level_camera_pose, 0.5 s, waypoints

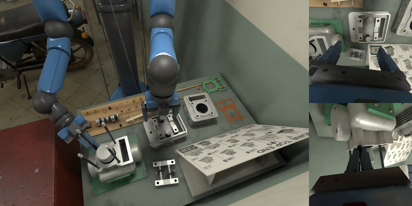R -218 575 179, 66 57 -49, 59 1 81, 10. L 23 499 272, 0 100 0, 99 0 15, 94. Base. Camera 714, 0 84 54, 100 -1 0
R445644295566557451559501581010 L506625318500600500599500515094 B500500500

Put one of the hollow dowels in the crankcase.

R445646295563559448564500577000 L506625317500600500599500515094
